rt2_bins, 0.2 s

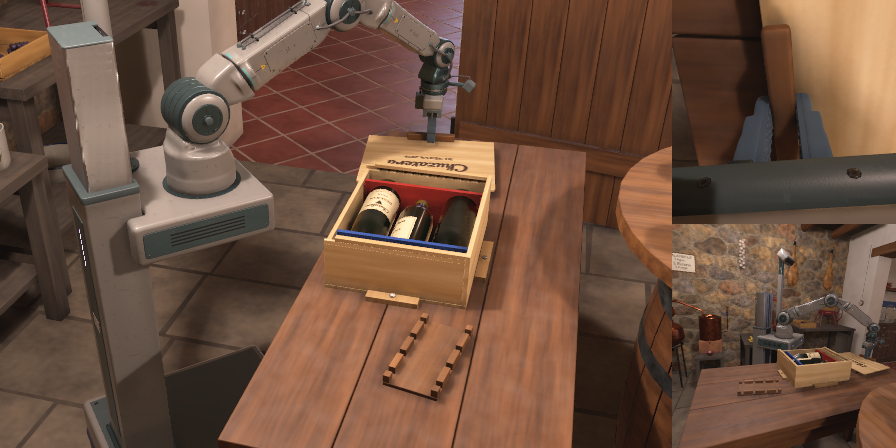R 708 77 38, 0 0 -100, -61 -79 0, 17. Base. Camera -449 -1514 913, 42 76 -50, 88 -48 0

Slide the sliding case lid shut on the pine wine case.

0 128 128 137 128 128 128 255 128 128 128
